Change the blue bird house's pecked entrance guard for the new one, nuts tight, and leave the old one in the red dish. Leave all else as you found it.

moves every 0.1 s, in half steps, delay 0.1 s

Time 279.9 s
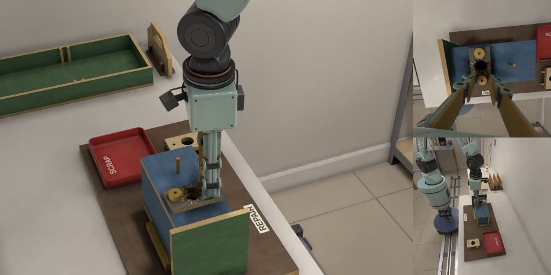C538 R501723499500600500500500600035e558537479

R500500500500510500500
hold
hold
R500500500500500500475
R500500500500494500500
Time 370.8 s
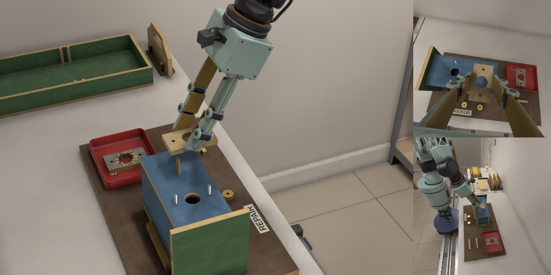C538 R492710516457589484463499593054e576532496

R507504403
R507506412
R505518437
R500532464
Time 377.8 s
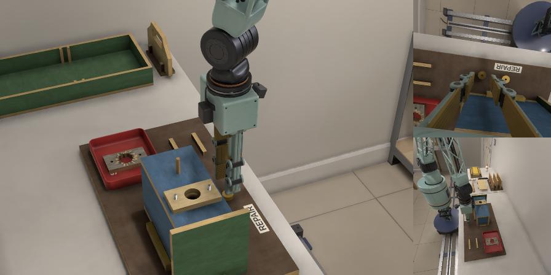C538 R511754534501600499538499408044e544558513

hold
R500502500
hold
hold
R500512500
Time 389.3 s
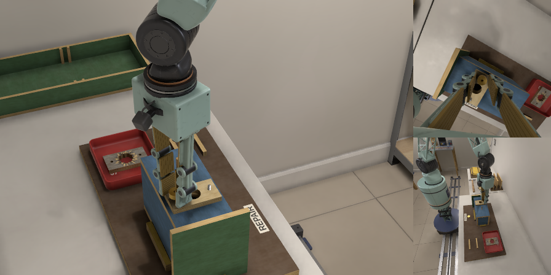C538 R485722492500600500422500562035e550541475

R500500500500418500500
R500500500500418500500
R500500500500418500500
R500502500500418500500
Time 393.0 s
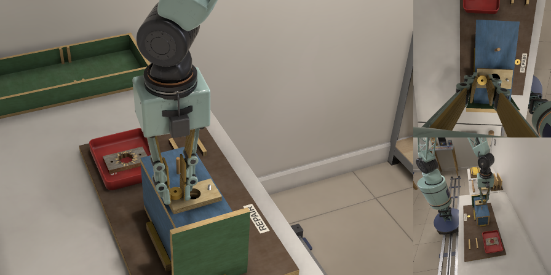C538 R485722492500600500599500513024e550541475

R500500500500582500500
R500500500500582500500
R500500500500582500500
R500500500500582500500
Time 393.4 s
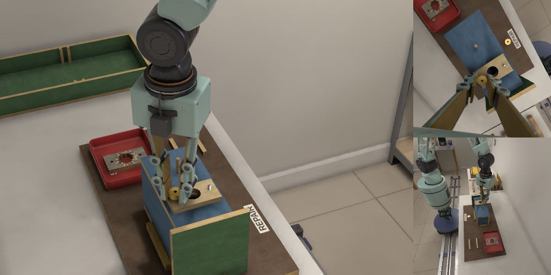C538 R485722492500600500588500453024e550541475

R502500499500582500500
R502500499500582500500
R502500499500582500500
R502500499500582500500
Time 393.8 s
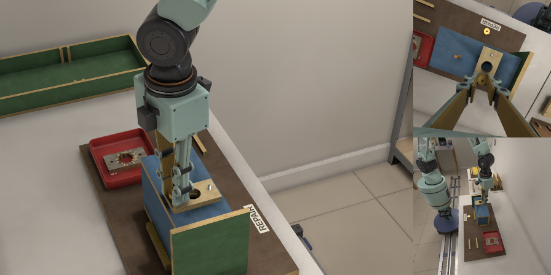C538 R485722492500600500551500414024e550541475

R502500499500582500500
R502500499500582500500
R502500499500582500500
R502500499500582500500
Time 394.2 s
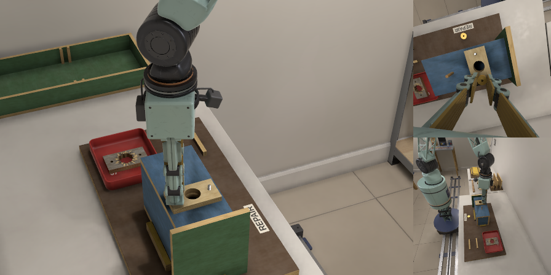C538 R485722492500600500483500401024e550541475

R502500499500582500500
R502500499500580500500
R502500499500582500500
R502500499500582500500
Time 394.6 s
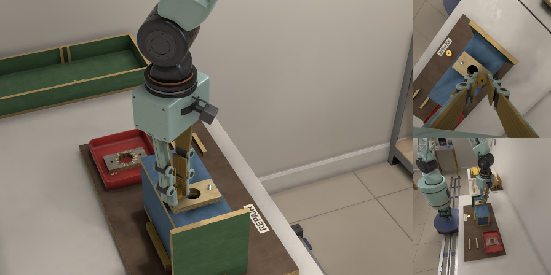C538 R485722492500600500435500424024e550541475

R502500499500582500500
R502500499500582500500
R502500499500582500500
R502500499500582500500
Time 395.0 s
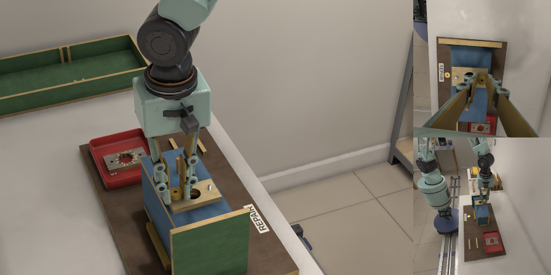C538 R485722492500600500401500484024e550541475

R502500499500582500500
R502500499500582500500
R500500500500580500500
R500500500500582500500
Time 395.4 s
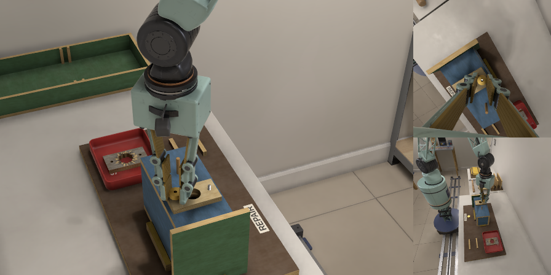C538 R485723492500600500410500544024e550541475

R500500500500582500500
R500500500500582500500
R500500500500582500500
R500500500500582500500
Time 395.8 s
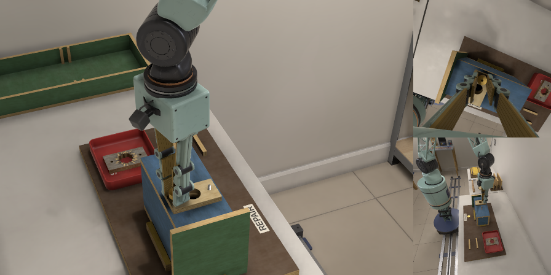C538 R485723492500600500453500588024e550541475

R500500500500582500500
R500500500500572500511
R500500500500540500500
hold
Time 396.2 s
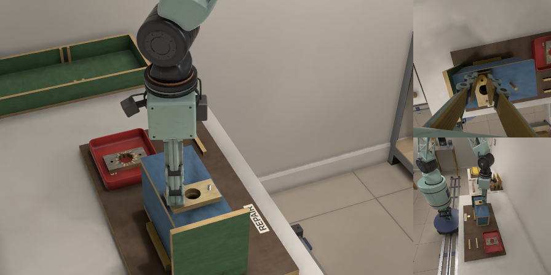C538 R485723492500600500500500600026e550541475

R500500500500500500500
hold
hold
R500500500500490500500
R500500500500458500500
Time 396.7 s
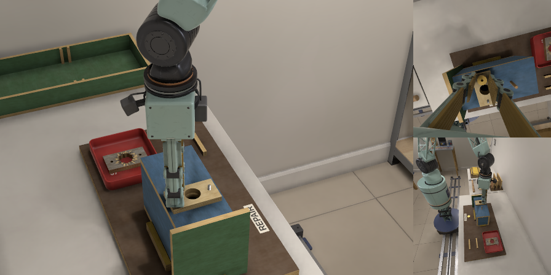C538 R485723492500600500501500600035e550541475

R500500500500430500500
R500500500500420500500
R500500500500418500500
R500500500500418500500
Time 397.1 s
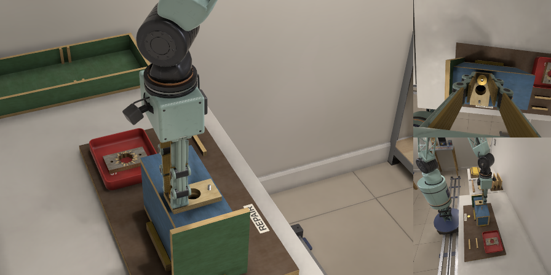C538 R485723492500600500451500587035e550541475

R500500500500418500500
R500500500500418500500
R500500500500418500500
R500500500500418500500
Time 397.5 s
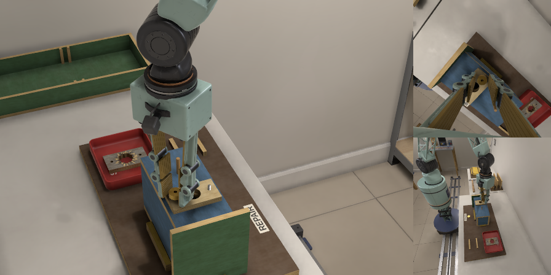C538 R485723492500600500409500542035e550541475

R500500500500418500500
R500500500500418500500
R500500500500418500500
R500500500500420500500
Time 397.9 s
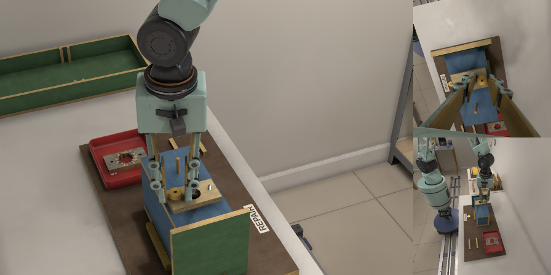C538 R485723492500600500402500481035e550541475

R502500499500420500500
R502500499500418500500
R500500500500418500500
R498500501500418500500
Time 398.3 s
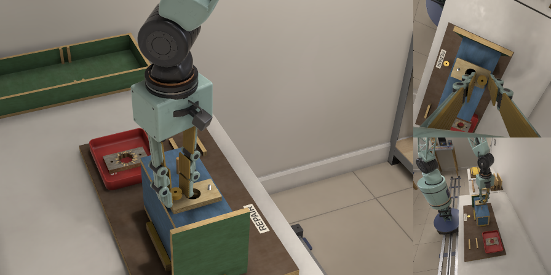C538 R485723492500600500431500428035e550541475

R500500500500418500500
R500500500500418500500
R500500500500418500500
R500500500500418500500
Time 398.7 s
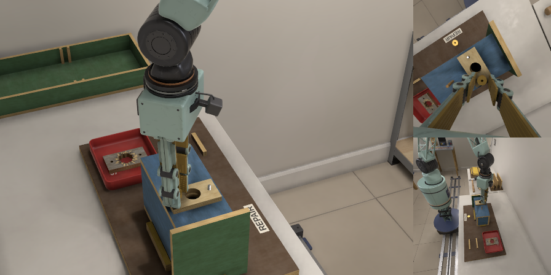C538 R485723492500600500486500401035e550541475

R500500500500418500500
R500500500500418500500
R500500500500418500500
R500500500500420500500
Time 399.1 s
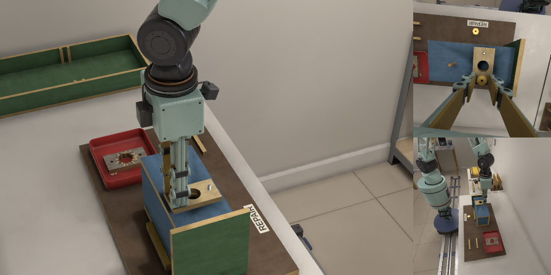C538 R485723492500600500547500412035e550541475

R500500500500420500500
R500500500500418500500
R500500500500418500500
R500500500500418500500
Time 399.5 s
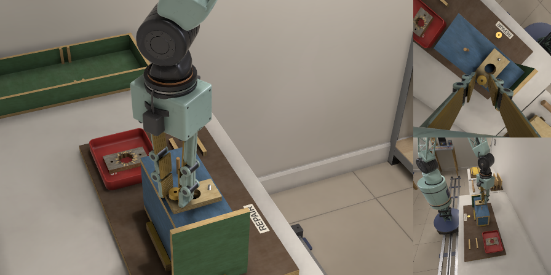C538 R485722492500600500589500455035e550541475

R500500500500418500500
R500500500501418502500
R500500500501418502500
R500500500500418500500
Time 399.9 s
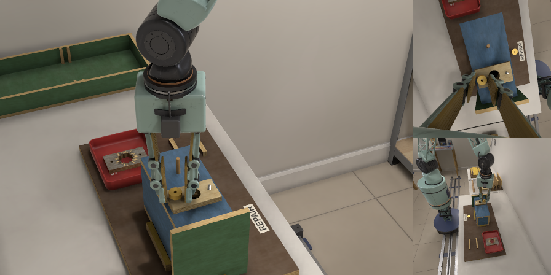C538 R485723492500600500599500516035e550541475

R500500500500434500500
R500500500500466500500
hold
hold
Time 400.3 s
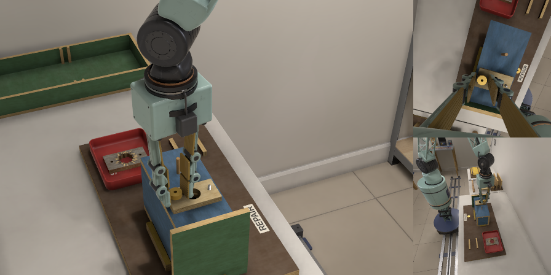C538 R485722492500600500585500552035e550541475

R500502500500502500475
R500500500500506500500
R500500500500534500500
R500500500500566500500
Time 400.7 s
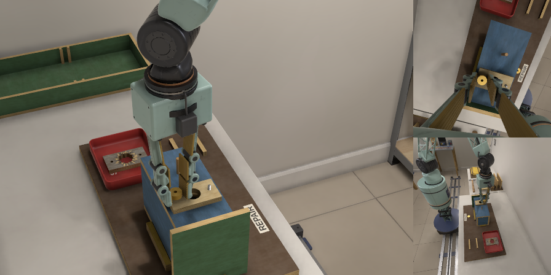C538 R485723492500600500588500548025e550541475

R500500500500580500500
R500500500500582500500
R500500500500582500500
R500500500500582500500
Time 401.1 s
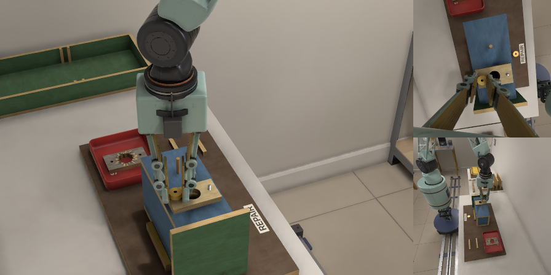C538 R485723492500600500600500490024e550541475

R500500500500582500500
R502500499500582500500
R502500499500582500500
R502500499500582500500
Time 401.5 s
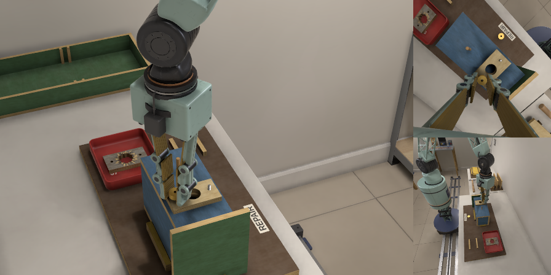C538 R485723492500600500580500440024e550541475

R502500499500582500500
R502500499500582500500
R502500499500582500500
R502500499500582500500
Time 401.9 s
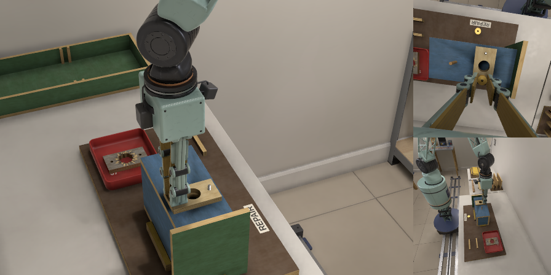C538 R485723492500600500522500403024e550541475

R502500499500582500500
R502500499500582500500
R502500499500582500500
R502500499500582500500
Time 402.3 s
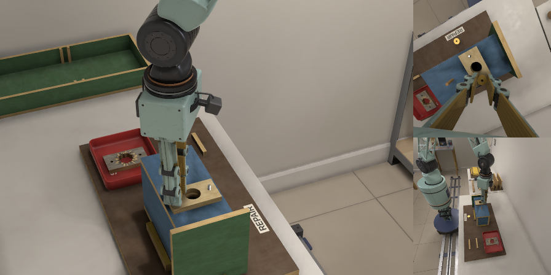C538 R485723492500600500469500405024e550541475

R502500499500582500500
R502500499500582500500
R501500497500582500500
R501500497500582500500
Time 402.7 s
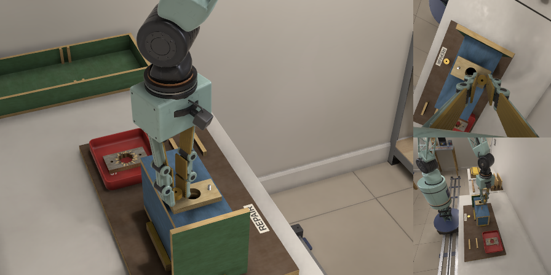C538 R485723492500600500415500448024e550541475

R501500497500582500500
R502500499500582500500
R502500499500582500500
R501500497500582500500
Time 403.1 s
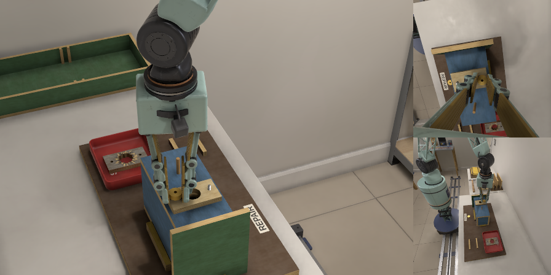C538 R485723492500600500400500507024e550541475

R501500497500582500500
R499500498500582500500
R500500500498582501500
R500500500500582500500
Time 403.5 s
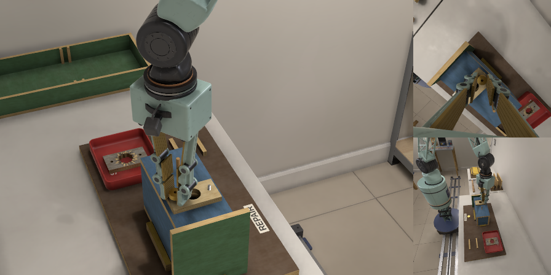C538 R485723492500600500419500558024e549541475

R500500500500582500500
R499500498500582500500
R500500500500582500500
R500500500500570500511
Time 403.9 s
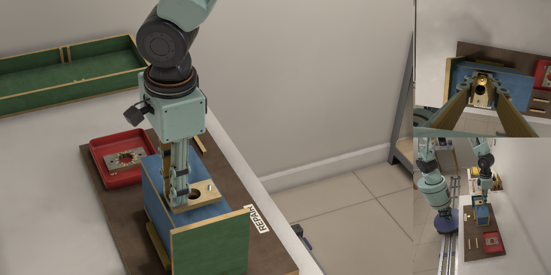C538 R485723492500600500475500597024e549541475

R500500500500540500500
hold
hold
hold
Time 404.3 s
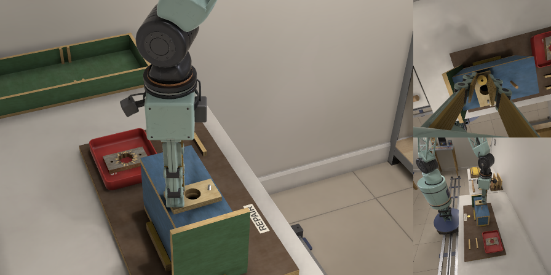C538 R485723492500600500501500600035e549541475

hold
R500500500500490500500
R500500500500460500500
R500500500500430500500
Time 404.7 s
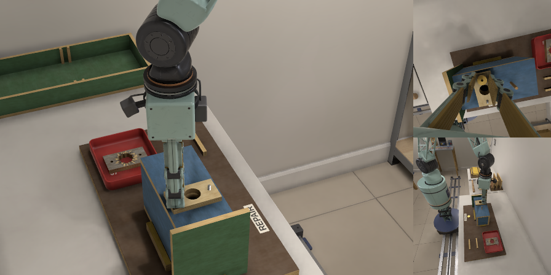C538 R485723492500600500488500599035e549541475

R500500500500418500500
R500500500500418500500
R500500500500418500500
R500500500500418500500
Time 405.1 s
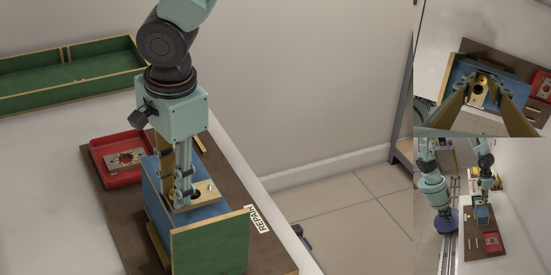C538 R485723492500600500432500573035e549541475

R500500500498418501500
R500500500498418501500
R500500500500418500500
R500500500500418500500
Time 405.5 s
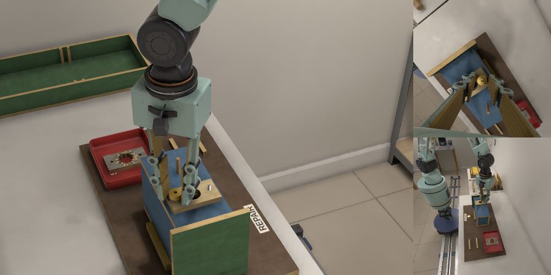C538 R485723492500600500402500520035e550541475

R500500500500420500500
R500500500500418500500
R500500500500418500500
R500500500500418500500
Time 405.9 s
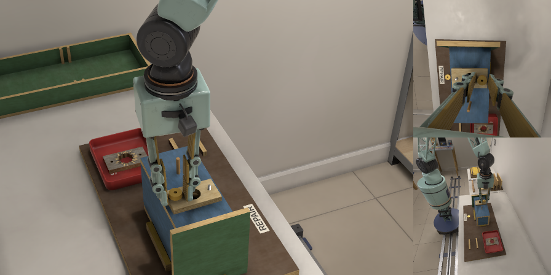C538 R485723492500600500409500459035e550541475

R500500500500418500500
R500500500500418500500
R500500500500420500500
R500500500500420500500
